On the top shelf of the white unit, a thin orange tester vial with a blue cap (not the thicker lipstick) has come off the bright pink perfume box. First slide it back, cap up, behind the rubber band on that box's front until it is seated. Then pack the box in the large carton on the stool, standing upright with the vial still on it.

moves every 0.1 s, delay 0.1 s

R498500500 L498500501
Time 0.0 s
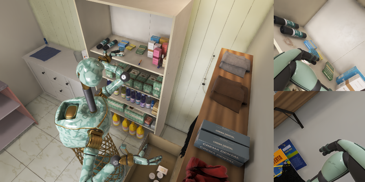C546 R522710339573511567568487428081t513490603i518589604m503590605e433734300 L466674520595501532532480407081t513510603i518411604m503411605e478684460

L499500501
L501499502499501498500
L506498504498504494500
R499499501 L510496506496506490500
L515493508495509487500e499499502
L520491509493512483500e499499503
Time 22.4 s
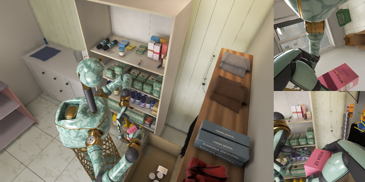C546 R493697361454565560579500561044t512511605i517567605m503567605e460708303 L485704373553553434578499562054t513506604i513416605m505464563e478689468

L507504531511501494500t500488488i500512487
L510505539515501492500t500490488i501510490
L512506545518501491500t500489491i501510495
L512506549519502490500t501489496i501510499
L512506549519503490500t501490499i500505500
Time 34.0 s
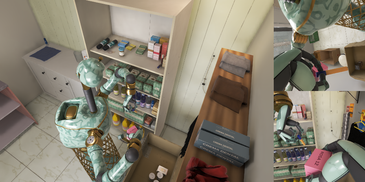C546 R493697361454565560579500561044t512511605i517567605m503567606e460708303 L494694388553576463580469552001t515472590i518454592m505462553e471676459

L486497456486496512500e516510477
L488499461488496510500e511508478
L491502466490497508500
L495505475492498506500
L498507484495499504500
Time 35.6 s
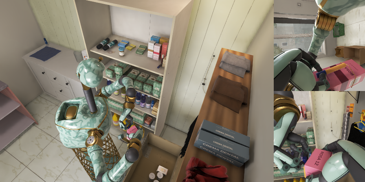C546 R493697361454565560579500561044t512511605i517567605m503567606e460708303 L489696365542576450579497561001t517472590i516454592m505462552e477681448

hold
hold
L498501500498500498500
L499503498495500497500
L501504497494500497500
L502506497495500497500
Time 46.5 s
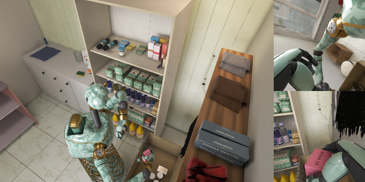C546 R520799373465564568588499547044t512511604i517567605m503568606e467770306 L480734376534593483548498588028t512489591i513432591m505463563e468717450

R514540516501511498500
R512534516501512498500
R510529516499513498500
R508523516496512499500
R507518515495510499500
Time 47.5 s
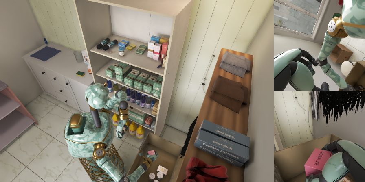C546 R531833386489570571599498517044t512511604i519567605m503568606e480775318 L480734376534593483548498588028t512489591i513432591m505463563e468717449

R498537502
R498537499
R498539499
R498540500
R499536501
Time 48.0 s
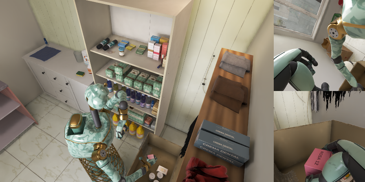C546 R530855386489570570598498517044t512511604i519567605m503568606e471800326 L480734376534593483548498588028t512489591i513432591m505463563e468717449

R499530501
R499523500
R498517500
R499511500499501500500
R499506500
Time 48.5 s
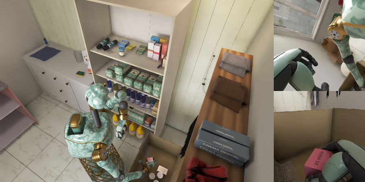C546 R530868386489570570599498517044t512511604i519567605m503568606e469808337 L480734376534593483548498588028t512489591i513432591m505463563e468717449

R499503500t504525495i499484497
hold
R499502500
hold
hold
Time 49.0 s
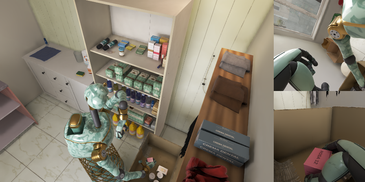C546 R530868386490570570599498517044t514510604i519567605m504567606e470808339 L480734376534593483548498588028t512489591i513432591m505463563e468717449

Rt500518498i499489499m500494499
Rt500505500i500497500m500498500
Rt500499500i500501500m500501500
Rt500498500i500502500m500502500
R498501501t500497500i500503500m500503500
Rt500496500i500504500m500504500
Rt499494500i499507500m500507500
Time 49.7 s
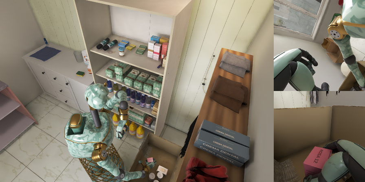C546 R530869386489571570599498516052t515506605i519571606m504571606e470808339 L480734376534593483548498588028t512489591i513432591m505463563e468717449

Rt498496500i499505500m500505500
hold
Rt499500500
R499498500t499495500i500505500m500505500
R499496499i500506500m500506500
R499493497
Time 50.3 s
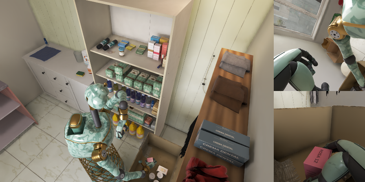C546 R530869386490571570599498516065t513500605i518578606m504578606e469808338 L480734376534593483548498588028t512489591i513432591m505463563e468717449

R500489493t500498500
R501484489
R501478487
R501472487
R500467488
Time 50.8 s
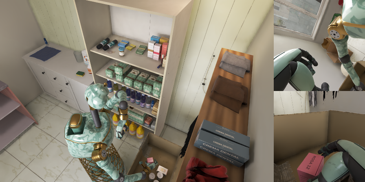C546 R531860380490571570599498516072t512497605i518581606m504581606e469802327 L480734376534593483548498588028t512489591i513432591m505463563e468717449

R500463490t500496500i500504500m500504500
R500459492
R500455493
R500453495
R499453497
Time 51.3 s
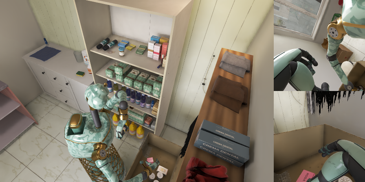C546 R532838374490571570599498516079t512493604i518585605m504585606e471784313 L480734376534593483548498588028t512489591i513432591m505463563e468717450

R499457498e498478489
R499464499
R499475500
R499485501
R499492501
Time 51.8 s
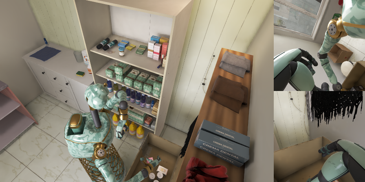C546 R532819373490571570599498516079t512493604i518585606m504585606e470775308 L480734376534593483548498588028t512489591i513432591m505463563e468717450

hold
hold
R498500502
hold
hold
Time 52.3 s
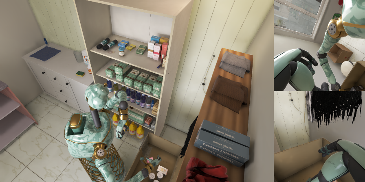C546 R532818373489571570599498516079t512493604i518585606m504585606e470775308 L480734376534593483548498588028t512489591i513432591m505463563e468717450

hold
hold
hold
hold
hold
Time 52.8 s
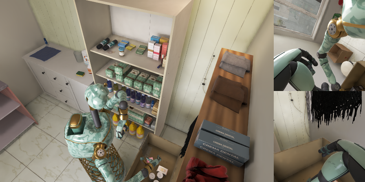C546 R532818373489571570599498516079t512493604i518585606m504585606e470775308 L480734376534593483548498588028t512489591i513432591m505463563e468717450

done
